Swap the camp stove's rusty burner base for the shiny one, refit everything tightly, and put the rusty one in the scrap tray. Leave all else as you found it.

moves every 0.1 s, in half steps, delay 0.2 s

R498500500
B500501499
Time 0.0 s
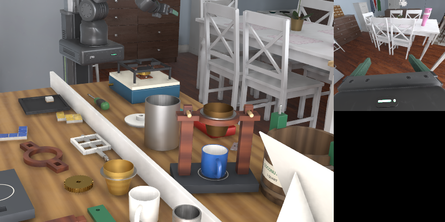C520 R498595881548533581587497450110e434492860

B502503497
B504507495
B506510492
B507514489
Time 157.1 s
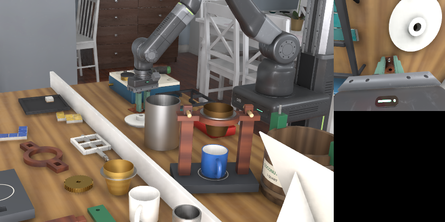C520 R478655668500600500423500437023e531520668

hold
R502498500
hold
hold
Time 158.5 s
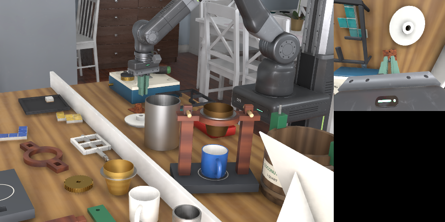C520 R478639668500600500423500437008e540511671

R502466602500512500500
R503486618500514498500
R503496622502512498500
R502498624502510500500
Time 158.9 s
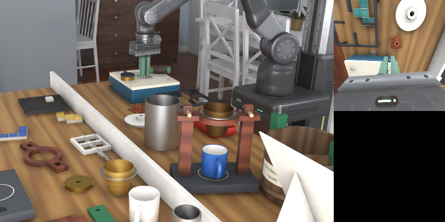C520 R478624685500600499419499442008e547503681

R505498623502512500500
R504500612502512500500
R503508596502510500500
R503526562
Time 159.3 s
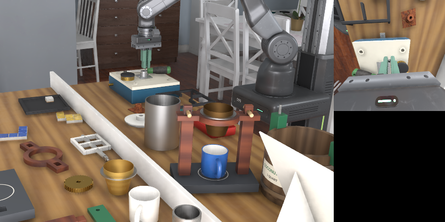C520 R478624712500600500414500449008e546503693

R503544527
R501548504
R502540500
R502522498
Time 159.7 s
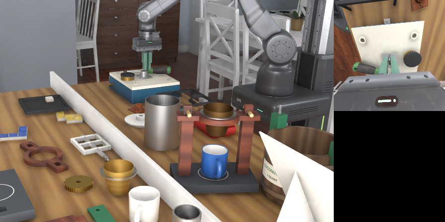C520 R479629723500600500412500452008e541507700

R502506498
hold
hold
hold
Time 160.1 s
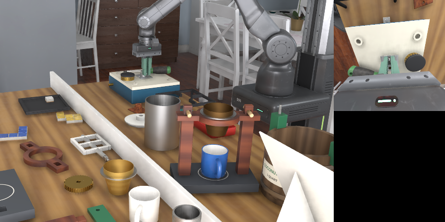C520 R479635723500600501412500452008e538509700

R502500500
R502504498
R502506498
R502508498
R502508498
R502506498
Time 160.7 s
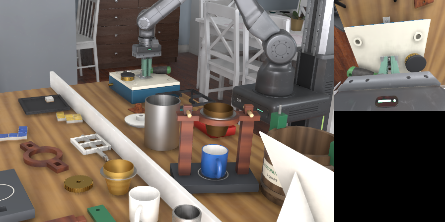C520 R479637723500600501412500452008e537510700

R502504498
hold
R502498498
hold
hold
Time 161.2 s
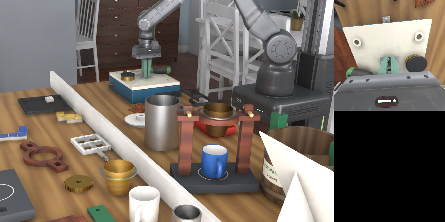C520 R478637723500600501412500452008e537510700

hold
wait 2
R502498498500500502512
hold
hold
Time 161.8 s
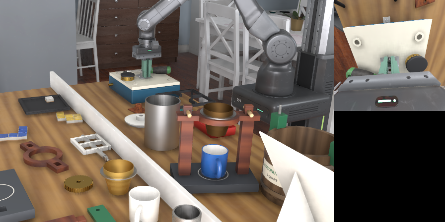C520 R479637723500600501412501452008e537510700

hold
hold
hold
hold
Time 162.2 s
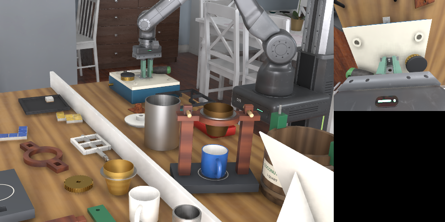C520 R479637723500600500412500452020e537510700

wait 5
R504474499
R506450501500502502505
R513446508498516512500
R518458515496530522500
R516472515493538527500
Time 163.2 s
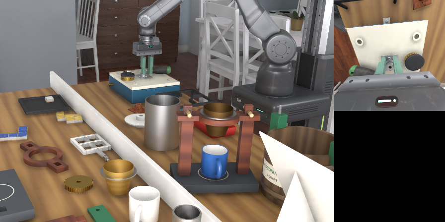C520 R479634723500600500412500452020e540507700

R512484512492542533503
R512492514488546534500
R514492515484546534503
R515492517482544533500
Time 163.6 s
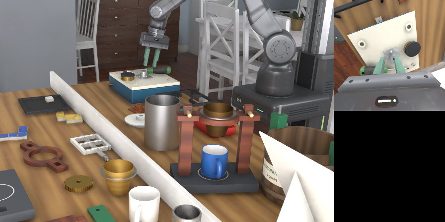C520 R482626726480598499405480477028e551500702

R518490515480542533503
R518490515478540533500
R518492515476536530500
R516492515474532530500
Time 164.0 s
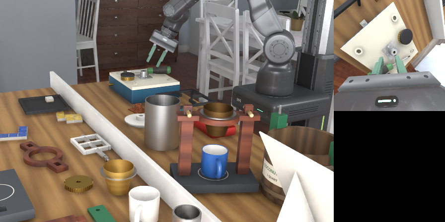C520 R485625730455589497411456514034e559496705

R514492513473530528500
R514492511471530527505
R516490513466530531500
R518486515463530534503
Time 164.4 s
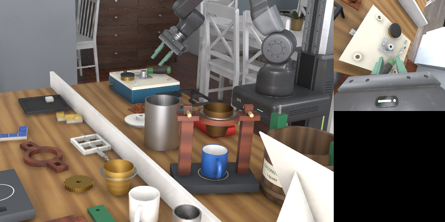C520 R488623733437578496428444540034e564495712

R517484517462530534500
R517486517460526533503
R517486517457524535500
R520486516455520535503
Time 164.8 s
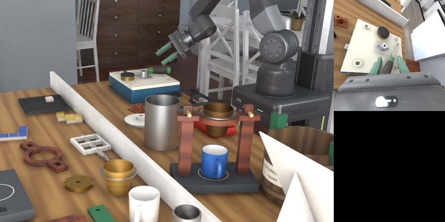C520 R492621737419558495457445572042e566497724

R520488514454518532500
R520488514454514532500
R518488513454512532500
R516490511456508531503
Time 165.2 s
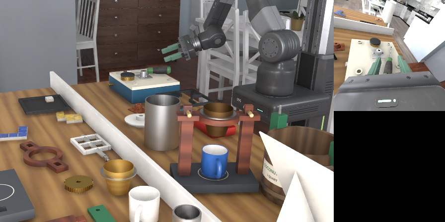C520 R496618741406534494482465592048e564505740

R513496508461504528500
R507506507470502519500
R497522504486502510500
R492526501
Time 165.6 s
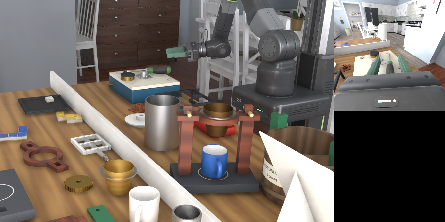C520 R499616744401511494493494600051e562516756

hold
R500502498500500500500
hold
R500500498
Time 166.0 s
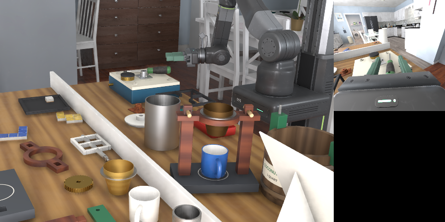C520 R498621745400506494494500600051e558524761

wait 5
R498500498
hold
hold
hold
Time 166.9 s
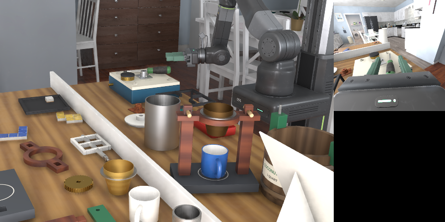C520 R498621745400506494494500600051e558524761

R487518496
R470538495
R462552495500498500500
R463554493
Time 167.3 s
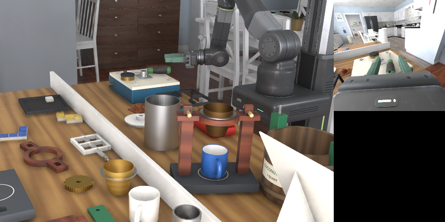C520 R496623744400506494494500600051e556525762

R472546495
R482534497
R494518497
R498506498
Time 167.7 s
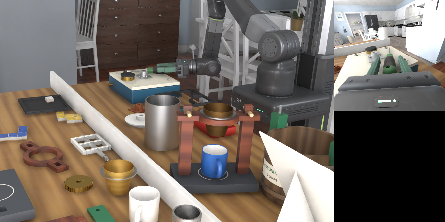C520 R489634744400506493493500600051e546537764

hold
R502498498500500500460
R502498498500500500460
R500498498500500500460
R500500498
hold
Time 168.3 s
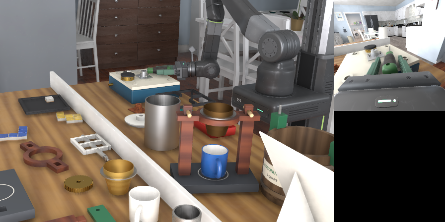C520 R488636744400506493493500600051e545540765

R502500500500500500467
hold
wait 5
R500488498519500495500
R500476498542498493500
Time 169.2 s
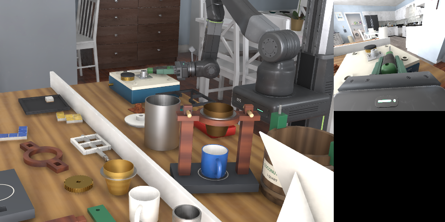C520 R488636744400506493493501600033e545540765

R501462496561492490500
R500454498573488487500
R501450496582486484500
R501450496586482485500
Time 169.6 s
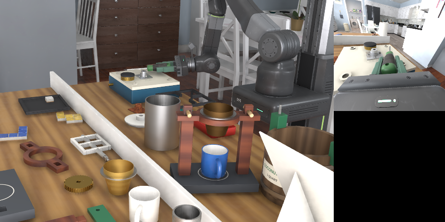C520 R488633744401511493491481598033e548531760

R501450496586476483500
R503452496586474483500
R503454494584470484500
R501456494582466484500
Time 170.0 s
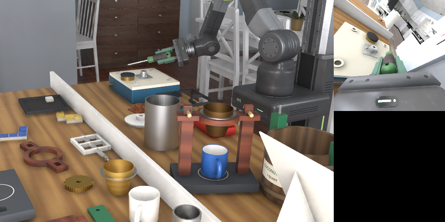C520 R488621743405529493472425560033e558510744

R499458494580464484500
R499460494578460483500
R499460492576456483500
R499462494576454483500
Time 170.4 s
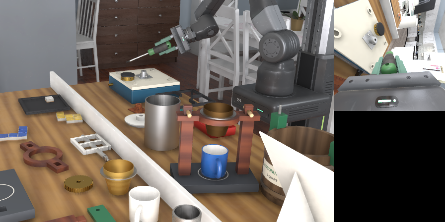C520 R488611742411545493455411497033e569497726

R499464494574452485500
R499466492570448484500
R497470491568444482500
R497472491568442482500
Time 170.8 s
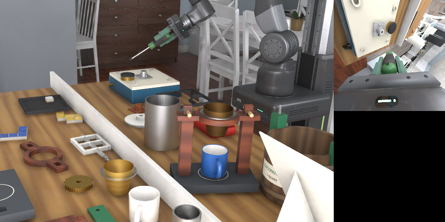C520 R488604741419558494455432442033e578490712

R495474491564440483500
R495476491560436482500
R494478491558434482500
R494480491556432481500
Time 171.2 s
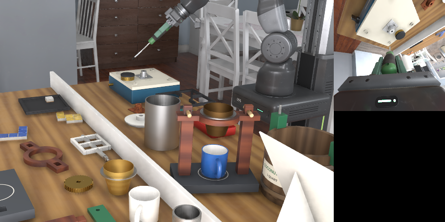C520 R487597739432573495489483402033e582488704

R494482491552428483500
R494486491550426482500
R492488490546426482500
R490490490542424481500
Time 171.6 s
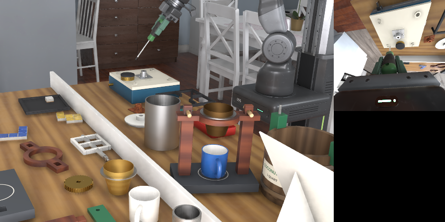C520 R486593738445584495540521411033e582488702

R487494492538422480500
R487496492536420480500
R486498489532418481500
R483498491528416481500
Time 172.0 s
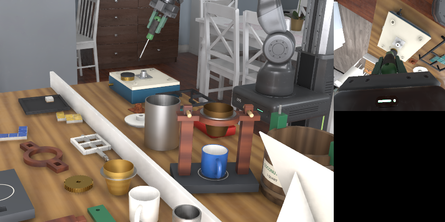C520 R483591736459591497580534451033e577489701

R483502491524416480500
R483506493522416481500
R481508493518414481500
R481510493514416480500
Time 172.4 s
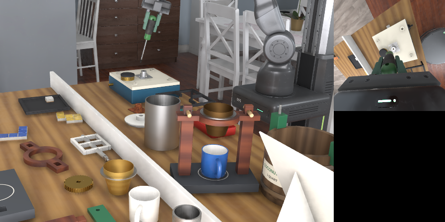C520 R479591734477597498595522523033e568492702

R483510495509426481500
R487508496505438485500
R491506496502452490500
R492504497501466492500
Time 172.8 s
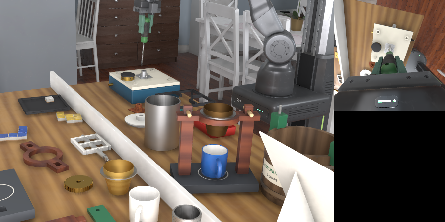C520 R475593733491600499570507571033e558497702

R498500500501482496500
hold
hold
R502498498
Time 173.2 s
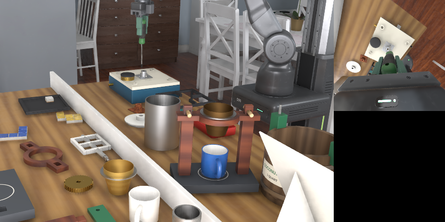C520 R473595733500600500543500590033e553500703

hold
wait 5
R504496501
hold
R504498499
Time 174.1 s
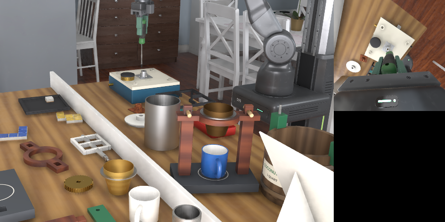C520 R473595733500600499543501590033e553499703

hold
R504498501
R504506501
R502516498
R501522496
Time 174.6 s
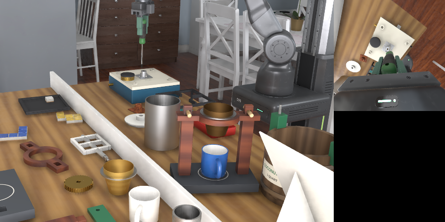C520 R473595733500600499543501590033e553499703

R501522494502500500500
R503520496
R502518498500508500500
R500510500500548500500
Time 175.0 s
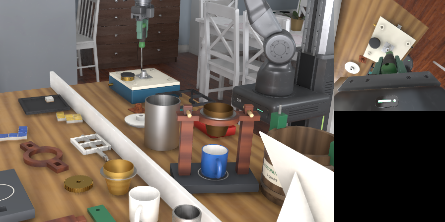C520 R473599732500600500544500590033e551500703

R500504500500592500500
R500504502500614500500
R502504502500620500500
R502504502500620500500
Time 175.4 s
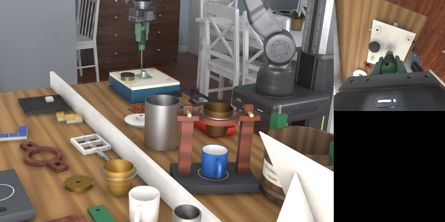C520 R473601732500600500572500570033e550501703

R504504503500620500500
R504504503500620500500
R506504503500620500500
R506504501500620500500
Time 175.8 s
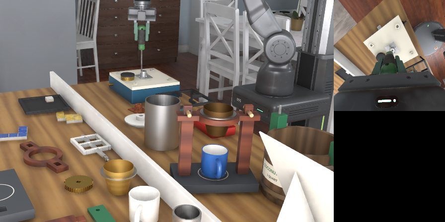C520 R472601733500600500599500489033e550501703

R508504501500620500500
R504504499500618498500
R504504499500618498500
R504504499500620498500
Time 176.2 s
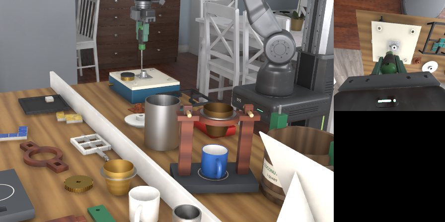C520 R473601734499600500563500422033e550501703

R507504497500620500500
R507504497500620500500
R507504495500620500500
R505504495500620500500
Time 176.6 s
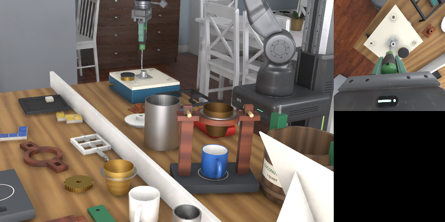C520 R473601734500600500469500405033e550501703

R505504495500620500500
R503504496498620500500
R503504496498618500500
R501504494500618500500
